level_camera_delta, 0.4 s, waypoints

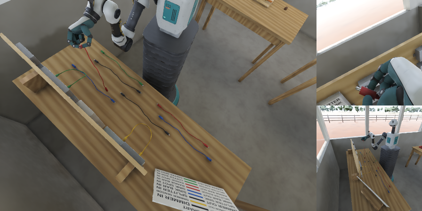R -288 567 495, 14 55 -82, -98 0 -18, 2, tips 18 34 106, 19 58 108, 6 44 63, -11 43 56, -22 42 52. Base. Camera 1009, 10 92 38, 99 -11 0

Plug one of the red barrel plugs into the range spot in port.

R496544499502510499498t500503499i501495498m500500500r500500500l501500499 B500500500
